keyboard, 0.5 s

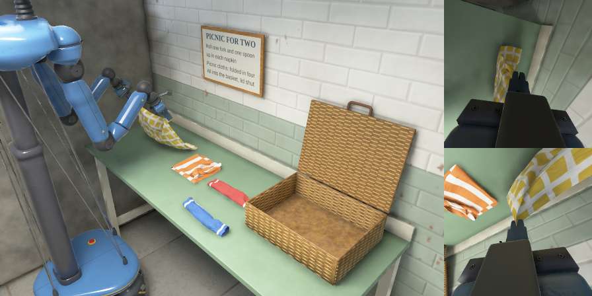R -303 708 1700, 40 84 37, -42 -19 89, 2. L -558 707 1981, 41 84 37, 64 -55 54, 2. Base. Camera 1772, -1 47 88, 100 3 0

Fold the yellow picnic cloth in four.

R> a42 f38 s39 k4 j4 L> a42 f38 s38 k4 j4 z2
